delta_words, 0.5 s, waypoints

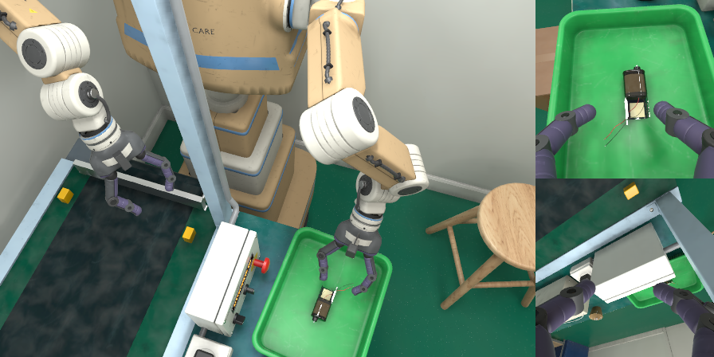R -243 743 358, 30 91 -27, 78 -7 62, 55, tips 0 -36 146, 0 35 147. L 119 947 250, -27 77 -58, -91 -1 42, 55, tips 0 36 146, 0 -36 146. Camera 1780, -3 88 47, 100 4 0

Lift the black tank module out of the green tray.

R right 0 tipaway 1 open 1t500500500i500500500 L left 23 down 50 near 12 cw 2 open 1t500499499i500500500
